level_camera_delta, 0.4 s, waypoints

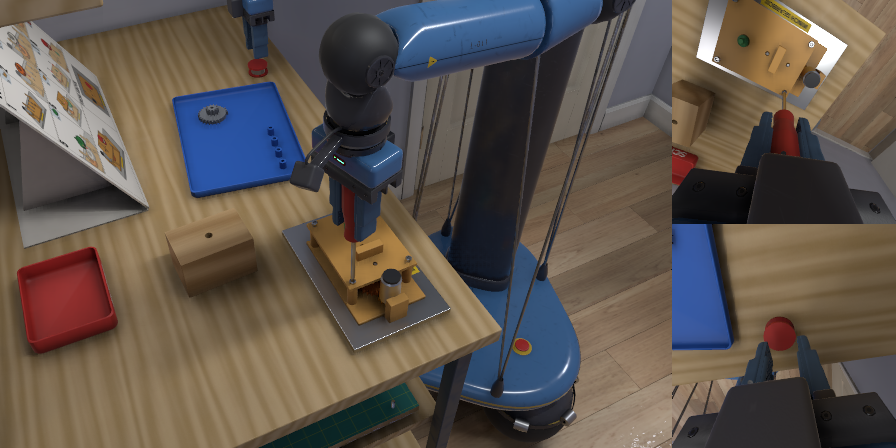R -156 668 1144, 0 100 0, -45 0 89, 30. L 23 547 540, 0 100 0, 69 0 -72, 27. Base. Camera 723, 0 72 70, 100 0 0

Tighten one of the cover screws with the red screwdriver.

R500500500500500500500 L501495500500481500474 B500500500
